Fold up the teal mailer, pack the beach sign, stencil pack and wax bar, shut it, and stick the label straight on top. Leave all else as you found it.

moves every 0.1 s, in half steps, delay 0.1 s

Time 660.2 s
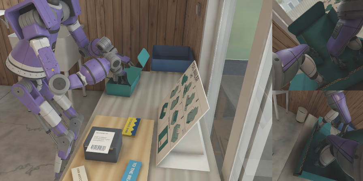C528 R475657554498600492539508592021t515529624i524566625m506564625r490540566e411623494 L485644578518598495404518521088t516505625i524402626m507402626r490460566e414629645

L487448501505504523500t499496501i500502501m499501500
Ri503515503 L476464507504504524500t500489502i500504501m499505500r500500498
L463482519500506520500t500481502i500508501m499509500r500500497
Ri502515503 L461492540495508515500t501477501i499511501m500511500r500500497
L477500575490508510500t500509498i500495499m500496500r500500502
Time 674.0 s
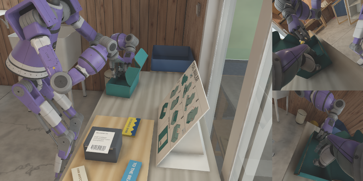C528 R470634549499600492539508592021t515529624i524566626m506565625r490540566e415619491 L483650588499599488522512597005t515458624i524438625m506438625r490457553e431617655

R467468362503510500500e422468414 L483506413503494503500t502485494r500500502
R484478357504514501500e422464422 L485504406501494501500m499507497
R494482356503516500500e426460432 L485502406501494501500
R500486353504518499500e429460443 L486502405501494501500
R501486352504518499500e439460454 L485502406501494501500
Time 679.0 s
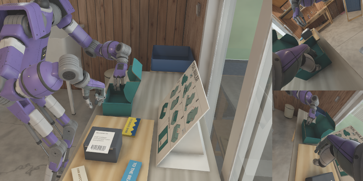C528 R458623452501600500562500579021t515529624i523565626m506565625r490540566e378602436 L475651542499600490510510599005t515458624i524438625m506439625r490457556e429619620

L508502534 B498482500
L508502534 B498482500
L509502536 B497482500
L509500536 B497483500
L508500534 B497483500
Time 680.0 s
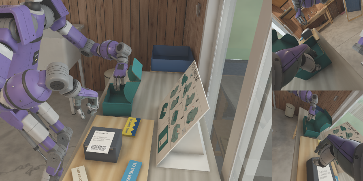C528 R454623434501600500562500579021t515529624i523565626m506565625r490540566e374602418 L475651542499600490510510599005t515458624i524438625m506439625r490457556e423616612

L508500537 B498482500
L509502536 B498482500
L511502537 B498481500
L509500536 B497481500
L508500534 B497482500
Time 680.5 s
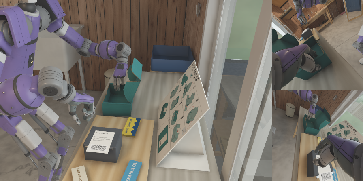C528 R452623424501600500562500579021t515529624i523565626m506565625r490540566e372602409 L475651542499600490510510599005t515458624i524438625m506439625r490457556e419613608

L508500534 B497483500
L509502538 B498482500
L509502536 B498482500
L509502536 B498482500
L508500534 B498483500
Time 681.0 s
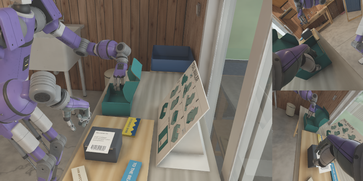C528 R449623415501600500562500579021t515529624i523565626m506565625r490540566e369602400 L475651542499600490510510599005t515458624i524438625m506439625r490457556e416611602

L506500533 B498483500
L508502534 B498484500
L508502531 B497484500
L508500531 B498484499
L506500530 B498484499
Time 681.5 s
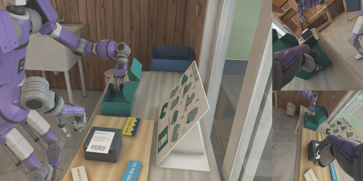C528 R447623407501600500562500579021t515529624i523565626m506565625r490540566e367602392 L475651542499600490510510599005t515458624i524438625m506439625r490457556e414609597

L508500531 B498485500
L508502528t500485494i498507498 B498486501
L507500527 B498486500
L507500527 B498486500
L507500524 B498487500
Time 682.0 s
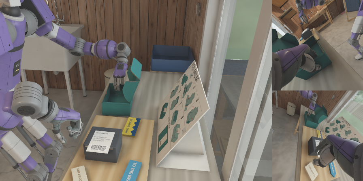C528 R446623400501600500562500579021t515529624i523565626m506565625r490540566e366602384 L475651542499600490511510599005t515458624i523438625m506439625r490457556e412608591

L507502524 B499488500
L505502526 B499488500
L505500523 B498489500
L505500520 B498489500
L504500518 B499490500
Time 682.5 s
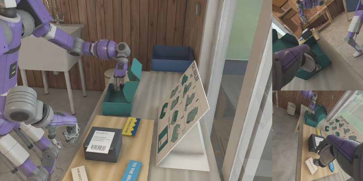C528 R444623393501600500562500579021t515529624i523565626m506565625r490540566e364602378 L475651542499600490510510599005t515458624i523438625m506439625r490457556e411606587

L504500518 B499490500
L504500516 B499492500
L504500516 B499492500
L504502516 B499493500
L504502513 B499493500
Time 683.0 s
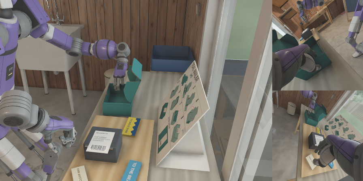C528 R443623389501600500562500579021t515529624i523565626m506565625r490540566e363602374 L475651542499600490510510599005t515458624i523438625m506439625r490457556e410605583

L503500511 B499495500
L503500511 B499495500
L501500510 B499496500
L501500507 B500496500
L501500504 B500497500
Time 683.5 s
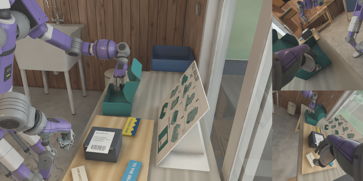C528 R442623386501600500562500579021t515529624i523565626m506565625r490540566e362602371 L475651542499600490510510599005t515458624i523438625m506439625r490457556e410604580

hold
L500502503 B500499500
hold
hold
hold
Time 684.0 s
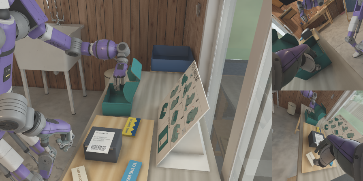C528 R442623385501600500562500579021t515529624i523565626m506565625r490540566e362602370 L475651542499600490511510599005t515458624i523438625m506439625r490457556e410604579

R523502503500514500500t500494500i500506500m500506500 L500500500t500492497i500504499m500503499
R547504505500530500500t500488500i500512500m500511500 Lt500501500i500501500m500501500
R573508507501548499500t500484500i500516500m500515500 Li500499500m500499500
R590510510500558497500t500483500i500517500m500517500 Lt500501500i500498500m500498500
R600510512500564497500t500482500i500517500m500517500 L500494500t500501500i500497500m500497500
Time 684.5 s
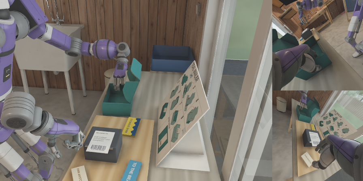C528 R451624386500600500576500565043t515518624i523576626m506576625r490540566e366603371 L475651542499600490510510599008t515460624i523437625m506438625r490457556e410604579

R603508512500566497500t500483500i500516500m500516500e569524534 L500484500t500502500i500497500m500497500
R603508512501568496500e576526544 L500464500t500513500i500492500m500492500r500502504
R603510512500568497500 L500446500t500513500r500503506
R603510512499566496500 L500442500t500510500i501497500m500497500r500503507
R600514512499564496500 L500446506500498500500i501501500m500501500r500501505
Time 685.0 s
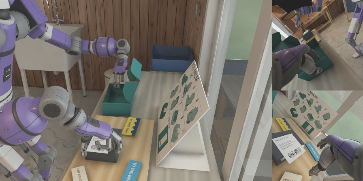C528 R476627389501600500599499514087t515496624i523598626m506597626r490540566e384608380 L475644542499600490510510599026t515471624i523429625m506430625r490459559e410602581

R586538512500556497500 L499444528501490501500i500503500r500500504
R566564508500544497500 L496438551503476500500i500502500
R535576505497524497500 L496448557506460500500
R513570502 L499458551507446502500
R500544500499502499500 L503466544508440503500
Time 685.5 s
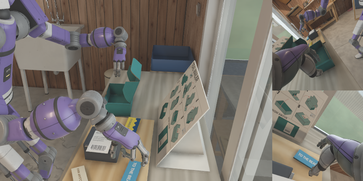C528 R495638391502600500596498473087t515496624i523598626m506598626r490540566e399611393 L475630550501600493495507600029t515475624i524431625m506431625r490460566e406596588

L505468543508438503500
R500504500 L502472537507448502500
L501480527504462501500
L500490514503480500500
hold
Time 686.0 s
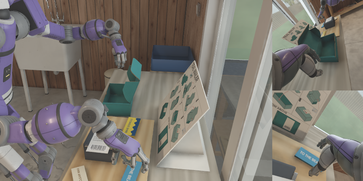C528 R495643391503600499596497472087t515496624i523598626m506598626r490540566e398613394 L475622560500600499450501587029t515475624i524431625m506431625r490460566e396590597

L501500501
L503500500500500500500
L500500500
hold
hold
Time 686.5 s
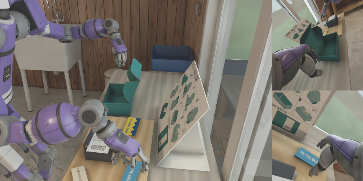C528 R495643391503600499596497472087t515496624i523598626m506598626r490540566e397613394 L475622561500600500447500585029t515475624i524431625m506431625r490460566e395590597

R500498500
R499498499
hold
hold
hold
R500524500500502500500t500503500i500499500m500498500
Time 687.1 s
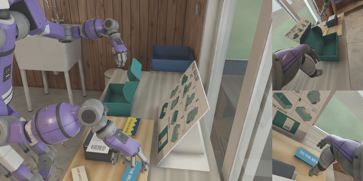C528 R495643391503600499596497472087t515496624i523598626m506598626r490540566e397613394 L475622561500600500447500585029t515475624i524431625m506431625r490460566e395590597

R500548497t500509500i500493500m500492500
R499556499t500512500i500490500m500488500
R501544499t500512500i500490500m500488500
R500530500t500512500i500490500m500488500
R500518500t500511500i500490500m500488500
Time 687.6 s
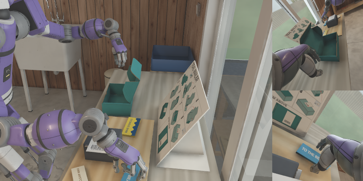C528 R495652390503600499596497471064t515508624i523588626m506586626r490540566e396615396 L475622561500600500447500585029t515475624i524431625m506431625r490460566e395590597

R500508500t500510500i500490500m500489500
Rt500509500i500490500m500494500
Rt501503500m500496500
Ri500498499m500497499 L501500499
Rt501510498i500496499m500494498r500500498
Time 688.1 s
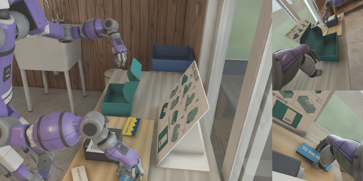C528 R495654390503600499596497471042t514516625i523573626m506573626r490540566e396615396 L475622561500600500447500585029t515475624i524431625m506431625r490460566e395590597

Rt502519496i499493498m500491497r500500497
Rt502521496i499492498m500491497r500500497
R500504500t502522496i499490498m499488497r500500497
Rr500500497
Rr500500497
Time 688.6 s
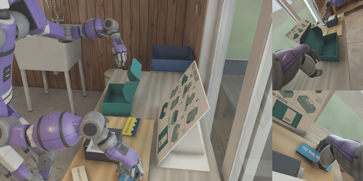C528 R495654390503600499596497471040t515517624i523572625m506572625r490540562e396615396 L475622561500600500447500585029t515475624i524431625m506431625r490460566e395590597

Rr500501497
hold
Rr500501497
R500502500
R500496500
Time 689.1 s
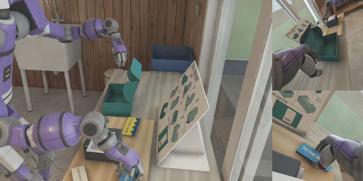C528 R495654390503600499596497471040t515517624i523572625m506571626r490542557e396615396 L475622561500600500447500585029t515475624i524431625m506431625r490460566e395590597

R500486500r500501499
R500468500
R500452500
R500450500
R500460500
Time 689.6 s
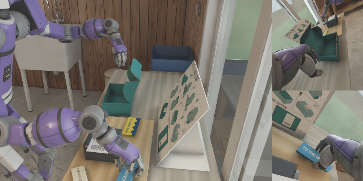C528 R495647390503600499596497471040t515517624i523572625m506571626r490543556e396614395 L475622561500600500447500585029t515475624i524431625m506431625r490460566e395590597

R500476500t500522495
hold
hold
hold
R500470500
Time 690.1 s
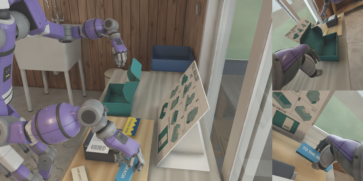C528 R495643391503600499596497471040t514517624i523572625m506572626r490543556e397613394 L475622561500600500447500585029t515475624i524431625m506431625r490460566e395590597

R499440504
R490424530500498500500
R476432565501494501500
R466460597501492501500
R457486617500490500500
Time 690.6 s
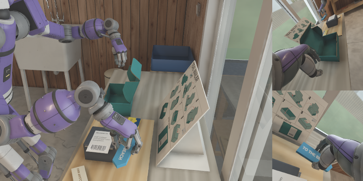C528 R492629399503600499596497474040t514517624i523572625m506572626r490543556e399611394 L475622561500600500447500585029t515475624i524431625m506431625r490460566e395590597

R451500628500488500500
R451500628501488501500
R452502632501490501500
R454502628500490503500
R452502629500488503500
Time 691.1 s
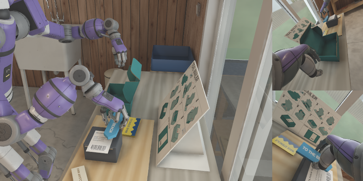C528 R480628431504600500598496482040t514517624i523572625m506572626r490543556e397619403 L475622561500600500447500585029t515475624i524431625m506431625r490460566e395590597

R452500629501488501500t502521496m500488496e507516554
R452500629500490500500
R455500629500490500500e517506553
R463506632501490501500e537488539
R476512634e555472531
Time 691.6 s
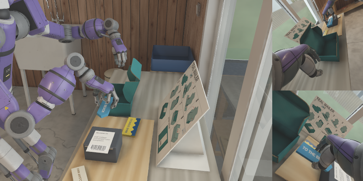C528 R468629464503600500600496492040t514517624i523572625m506572626r490543556e400623418 L475622561500600500447500585029t515475624i524431625m506431625r490460566e395590597

R493520631e551474556
R506522630500498500500e535484586
R517524633e531480598
R527522629e545458581
R546530617e561434566
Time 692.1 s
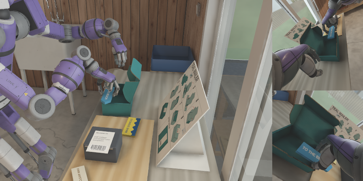C528 R468634498503600499600497494040t514517624i523572625m506572626r490543556e411617435 L475622561500600500447500585029t515475624i524431625m506431625r490460566e395590597

R560542600e563424556
R548576559e542442529
R528604523e523468506
R514594500e511486495
R507556496e506496494
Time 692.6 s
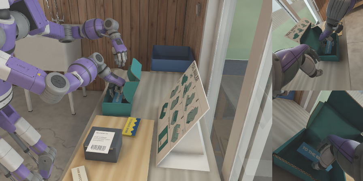C528 R478652515503600498600497494040t514517624i523572625m506572626r490543556e423603447 L475622561500600500447500585029t515475624i524431625m506431625r490460566e395590597

R503524497e503496494
R500514497e503494497
R501506499e503494497
hold
hold
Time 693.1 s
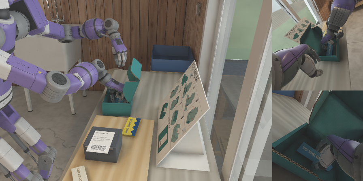C528 R479657515503600500600497494040t514517624i523572625m506571626r490543556e424601446 L475622561500600500447500585029t515475624i524431625m506431625r490460566e395590597

hold
Rt501516497i500494499m500491497
Rt500506499i500498499m500497499
Rt500499500i500501500m500501500
Rt500499500i500501500m500501500
Rt500498500i500502500m500501500
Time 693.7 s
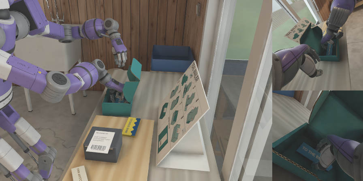C528 R479657515503600500600497494042t514516624i524574625m507573626r490543556e424601446 L475622561500600500447500585029t515475624i524431625m506431625r490460566e395590597

Rt500497500i500502500m500502500
Rt500494500i500506500m500507500r500499502
Rt500488500i500511500m500513499r500499505
Rt501481499i500515500m500516499r500499505
Rt501475498i500516500m500516499r500499506
Rt501477497i500512500m500515500r500499505
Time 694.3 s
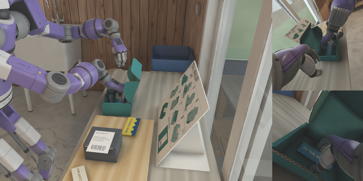C528 R479657515503600500600497494073t515501624i524589625m507589625r490541561e424601446 L475622561500600500447500585029t515475624i524431625m506431625r490460566e395590597

Rt500489499m499511500r500499504
Rt500496499m499509499
Rt501498500
R500500500t501502500i500499500m500502499
Rt500508502i500497501m500497500r500500499
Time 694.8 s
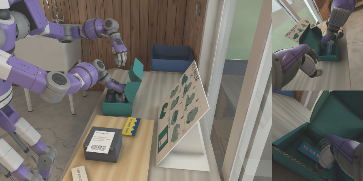C528 R479657515503600500600497494091t515492624i524598625m506599625r490540566e424601446 L475622561500600500447500585029t515475624i524431625m506431625r490460566e395590597

Rt500513502i500495501m500494500r500500497
Rm500494500
Rt500498499i500503499m500502500r500500502
hold
Rt501494498
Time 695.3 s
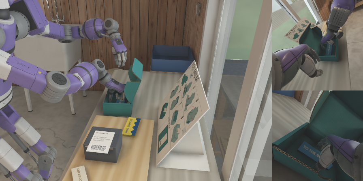C528 R479657515503600500600497494083t515498625i524596626m506596625r490540565e424601446 L475622561500600500447500585029t515475624i524431625m506431625r490460566e395590597

R500496500t501496499
R500484500t501497500m500501500
R500456500t500499500e520472489
R500430500e529456486
R500418500t499502500e530448488
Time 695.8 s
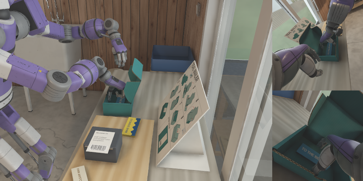C528 R479651515503600500600497494090t516493624i524598625m506598625r490540566e425599445 L475622561500600500447500585029t515475624i524431625m506431625r490460566e395590597

R499418501e528444489
R494434500e523454492
R490450498e514470492
R469470488
R450480471
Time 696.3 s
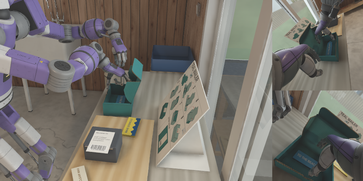C528 R477634515503600500600497494088t515495624i524598625m506598625r490540566e431588443 L475622561500600500447500585029t515475624i524431625m506431625r490460566e395590597

R446490435
R454496400e492510397
R468500375e484504374
R481504368e476498371
R493506365e464494371
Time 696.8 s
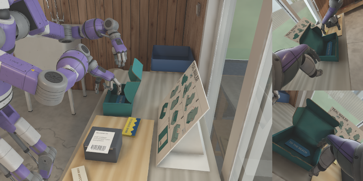C528 R466632493504600500600496494088t515495624i524598625m506598625r490540566e430589422 L475622561500600500447500585029t515475624i524431625m506431625r490460566e395590597

R505508370500502503500e453498382
R547512396499508501500e463500421
R586520425499514501500e486498469
R614528448500516500500e506496503
R618530461500516500500e514496523
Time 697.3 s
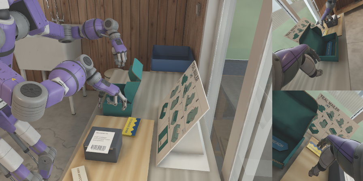C528 R477636467503600500599497488088t515495624i524598625m506598625r490540566e422589399 L475622561500600500447500585029t515475624i524431625m506431625r490460566e395590597

R597536471500514500500e514502531
R571538479500512497500e511508528
R537528489500506497500
hold
R501500501
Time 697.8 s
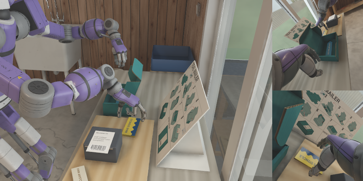C528 R495643461502600500598498479088t515495624i524598625m506598625r490540566e425589405 L475622561500600500447500585029t515475624i524431625m506431625r490460566e395590597

hold
hold
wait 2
R500502503
hold
hold
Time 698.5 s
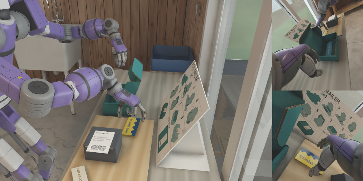C528 R495644461503600500598497479088t515495624i524598625m506598625r490540566e425589405 L475622561500600500447500585029t515475624i524431625m506431625r490460566e395590597

hold
R499522499500502500500
R499544499500504500500
R500552500500504500500
R503540500
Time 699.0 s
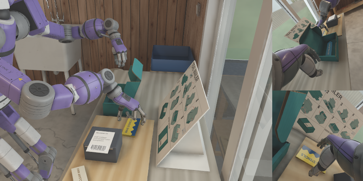C528 R495649461503600500597497477088t515495624i524598625m506598625r490540566e424592406 L475622561500600500447500585029t515475624i524431625m506431625r490460566e395590597

R500528500
R499518499
hold
R500504500
hold
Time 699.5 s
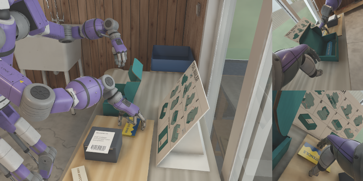C528 R495655461503600500597497477088t515495624i524598625m506598625r490540566e423595408 L475622561500600500447500585029t515475624i524431625m506431625r490460566e395590597

hold
Rt501504500i500496500m500498500
Rt501510500i500491500m500492500
Rt500514501i500488500m500488500
Rt500515501i500488500m500488500
R501502499t500514500i500488500m500488500
Rt500512500i500495500m500495500
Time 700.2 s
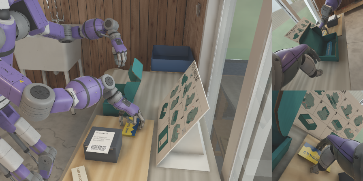C528 R495654461503600500597497477064t515506625i524583625m506585625r490540566e423595408 L475622561500600500447500585029t515475624i524431625m506431625r490460566e395590597

Ri500496500m500495500
Rt501503500m500498499
Rt501511500i499494500m500494499r500500497
Rt501519498i499491499m500492498
Rt501521498i499491499m500492499r500500497
Rt502523497i499489498m500490498r500500497
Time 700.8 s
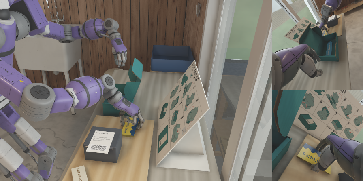C528 R495654461503600500597497477053t515510624i523578625m506579625r490540563e423595408 L475622561500600500447500585029t515475624i524431625m506431625r490460566e395590597

hold
Rr500500497
Rr500501497
hold
Rr500501497
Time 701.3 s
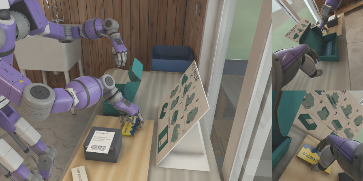C528 R495654461503600500597497477052t515510624i523577625m506578625r490541559e423595408 L475622561500600500447500585029t515475624i524431625m506431625r490460566e395590597

hold
hold
Rt501522497r500501499
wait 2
R501502499
R501496499
R501486499
R500468500
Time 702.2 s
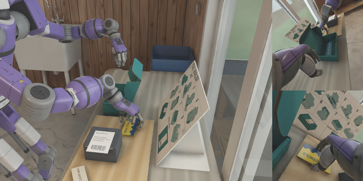C528 R495654461503600500597497477052t515511624i523577625m506578625r490542556e423595408 L475622561500600500447500585029t515475624i524431625m506431625r490460566e395590597

R500454500e509474492
R500450500
R500456500
R499478501
hold
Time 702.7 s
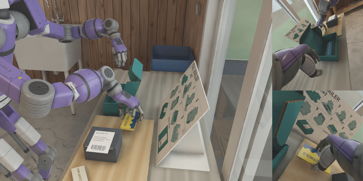C528 R495644461503600500597497477052t515511624i523577625m506578625r490542556e424590406 L475622561500600500447500585029t515475624i524431625m506431625r490460566e395590597

R500500500
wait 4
R501500499
hold
hold
hold
R480478505500498500500
R454458513500492500500
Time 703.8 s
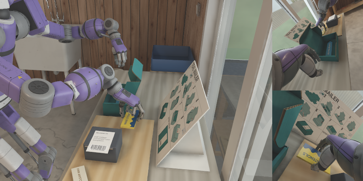C528 R495643461503600499597497477052t515511624i523577625m506578625r490542556e425590406 L475622561500600500447500585029t515475624i524431625m506431625r490460566e395590597

R419458525500486500500
R390474536499482501500e485500470
R384486550499480501500e490506487
R395490567499480501500e501510513
R440494596e523514561
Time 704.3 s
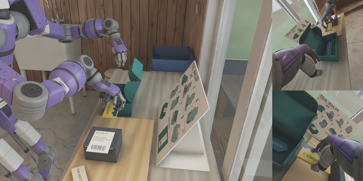C528 R472635470504600499599496491052t515511624i523577625m506578625r490542556e422589400 L475622561500600500447500585029t515475624i524431625m506431625r490460566e395590597

R484498621e539512604
R511498639e541508630
R521500635e529502631
R540506628e519494629
R556522613e509492619
